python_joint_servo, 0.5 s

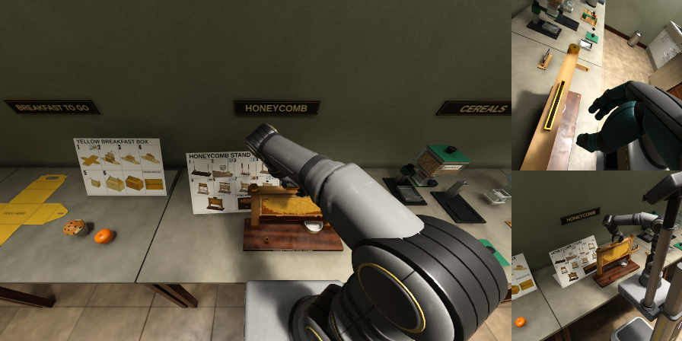R joints -36 -4 -9 109 -28 90 149, 376 49 350, 28 3 -96, -38 -91 -14, 32, tips 13 17 105, 20 62 106, 5 61 105. Torso joints 589. Base. Head 0 45. Camera 22 162 783, 71 0 -71, 0 -100 0
arm.servo_j([-0.620, -0.070, -0.164, 1.909, -0.493, 1.572, 2.595])
arm.gripper.move(0.032)
arm.move_thumb(0.013, 0.017, 0.105)
arm.move_index(0.020, 0.062, 0.106)
arm.move_middle(0.005, 0.061, 0.105)
torso.move(0.589)
base.move(0.000, 0.000, 0.000)
head.move(0.000, 0.785)

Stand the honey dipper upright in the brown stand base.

arm.servo_j([-0.619, -0.072, -0.165, 1.911, -0.493, 1.571, 2.593])
arm.move_middle(0.005, 0.061, 0.106)
base.move(-0.035, -0.084, 0.000)
head.move(-0.002, 0.784)
